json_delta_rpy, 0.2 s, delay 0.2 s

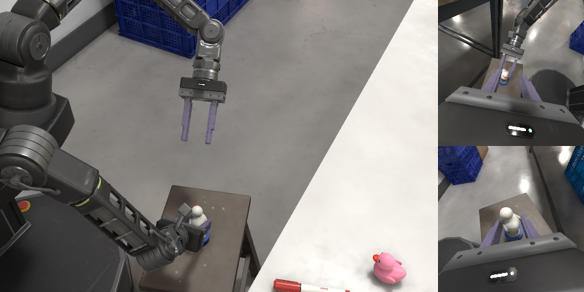R 494 217 547, -12 78 -62, 99 16 1, 49. L 441 322 737, 24 -73 -64, -95 -31 -1, 48. Camera 941 -417 1623, -35 60 -72, 87 49 -2

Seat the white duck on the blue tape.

{"right": {"position": {"x": 0.2, "y": -0.2, "z": -0.5}, "grip": 0.36}}
